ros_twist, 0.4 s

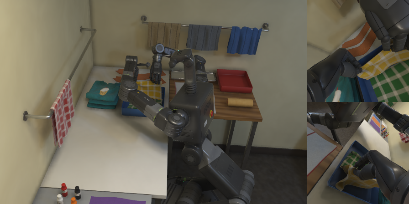R 370 -299 138, 0 0 -100, -36 93 0, 0, tips 15 38 124, 23 53 126, 5 51 127, -13 48 122, -28 49 109. L 513 -245 137, 0 1 -100, -36 93 1, 0, tips 14 -38 125, 17 -52 126, 4 -50 125, -12 -47 121, -28 -49 109. Base. Camera -355 1490 1246, 32 -77 -55, -91 -41 4

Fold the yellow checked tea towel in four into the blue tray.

right_twist: {linear: {x: -0.027, y: 0.071, z: -0.013}, angular: {x: 0.00, y: 0.00, z: 0.00}}
right_gripper: {position: 0.000}
right_thumb: {thumb_x: 0.000, thumb_y: 0.000, thumb_z: 0.000}
right_index: {index_x: 0.000, index_y: 0.000, index_z: 0.000}
right_middle: {middle_x: 0.000, middle_y: 0.000, middle_z: 0.000}
right_ring: {ring_x: 0.000, ring_y: 0.000, ring_z: 0.000}
right_little: {little_x: 0.000, little_y: 0.000, little_z: 0.000}
left_twist: {linear: {x: -0.028, y: 0.074, z: -0.013}, angular: {x: 0.00, y: 0.00, z: 0.00}}
left_gripper: {position: 0.000}
left_thumb: {thumb_x: 0.000, thumb_y: 0.000, thumb_z: 0.000}
left_index: {index_x: 0.000, index_y: 0.000, index_z: 0.000}
left_middle: {middle_x: 0.000, middle_y: 0.000, middle_z: 0.000}
left_ring: {ring_x: 0.000, ring_y: 0.000, ring_z: 0.000}
left_little: {little_x: 0.000, little_y: 0.000, little_z: 0.000}
cmd_vel: {linear: {x: 0.000, y: 0.000}, angular: {z: 0.000}}
